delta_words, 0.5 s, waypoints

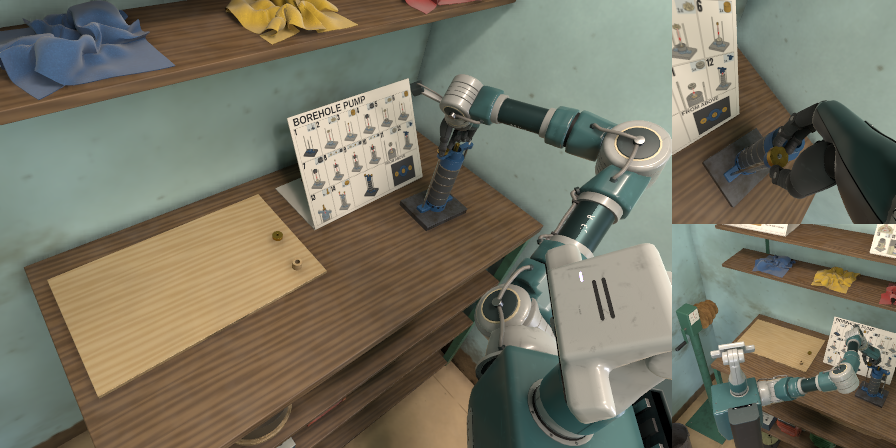R 348 647 905, -1 100 0, 51 0 86, 20, tips 14 30 124, 24 65 125, 6 64 125, -9 40 59, -21 39 54. Base. Camera 886, 8 72 69, 99 -12 0

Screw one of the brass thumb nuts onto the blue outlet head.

R left 2 down 2 tipnear 1 cw 58 close 15t503509498i499496498m500496498r499502497l500502498 B500500500
